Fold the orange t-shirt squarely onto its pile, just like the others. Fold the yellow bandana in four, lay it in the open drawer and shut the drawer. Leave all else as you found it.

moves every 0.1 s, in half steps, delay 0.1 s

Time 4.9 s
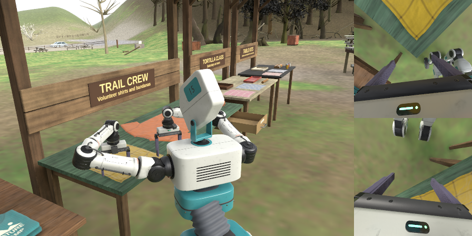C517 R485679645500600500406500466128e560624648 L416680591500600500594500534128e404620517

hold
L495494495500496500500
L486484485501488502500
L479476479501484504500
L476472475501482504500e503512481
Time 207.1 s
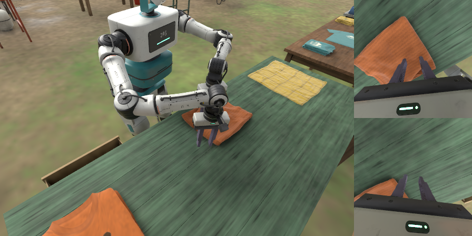C546 R543665371499600502401499486040e472609373 L547666420500600500403500474044e567602493

R583512518497492495500 L514506496500508500500
R569512515498494497500 L512504497500506500500
R550508511498494497500 L508502497
R530504507 L505500497500502500500
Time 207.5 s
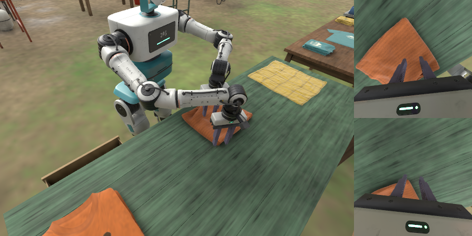C546 R559667374500600501402500481043e486607383 L550667420500600500402500479044e567602493

R513502501 L502500499
R504500500 L500500500
hold
hold
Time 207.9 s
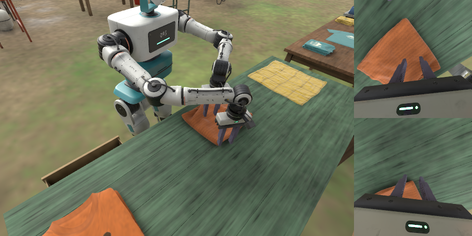C546 R562668375501600500402501480043e487607384 L551667420500600500402500480044e567602493

B500500504
B500500514
B500500527
R502500503 L501500502 B500500541
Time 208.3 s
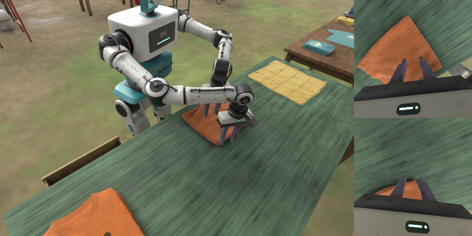C546 R567668379501600500403501476043e492607385 L554667423500600500403500476044e567602498

R502500503 B500500553
R502500503 L501500502 B500500562
L501500502 B500500567
L501500502 B500500570
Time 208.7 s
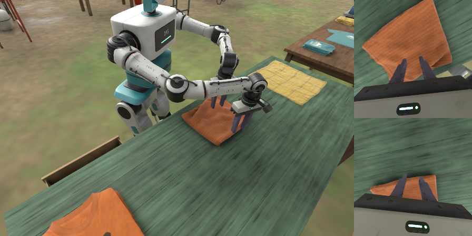C546 R587668402501600500409501458043e512607394 L566668442500600500409500458044e565602518

B500500571
R500500500500498500500 B500500568
B500500562
R500500500500500500500 B500500553
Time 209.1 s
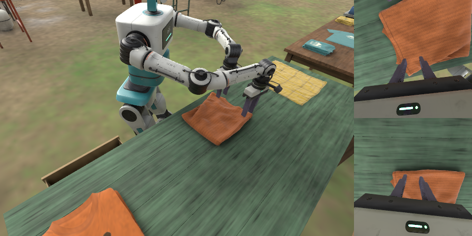C546 R604668431501600500420501439043e532607407 L575668466500600500420500440044e558602540

B500500541
R501500497 L499500498 B500500528
R500500496 B500500514
R500500496 L500500496
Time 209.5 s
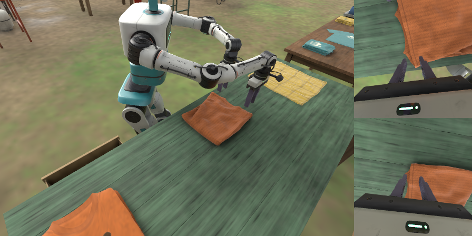C546 R609668444501600500426501432043e540607415 L577668477500600500426500433044e553602549

L501500497
hold
hold
hold
hold
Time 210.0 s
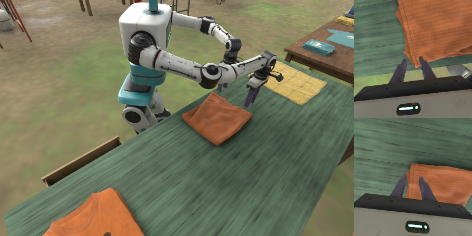C546 R609668444501600500426501433043e540607414 L577668476500600500426500433044e554602548

R497516502498500504503 L499516498498500504500
R492534503493502507505 L500534496493500507504
R491548504490502511500 L500548496491500508500
R489550505490502511500 L500550496492502510506
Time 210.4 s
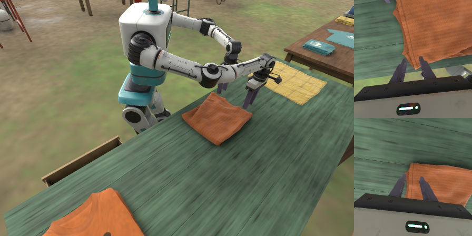C546 R608674444496600496426494433048e541608420 L577674476495600496426494433044e553607549

R489546505492502510500 L500546496492502510500
R491538504493500507500 L500540496493500507500
R495526503493500504500 L499528498495500503500
R500516500498500501503 L500516500
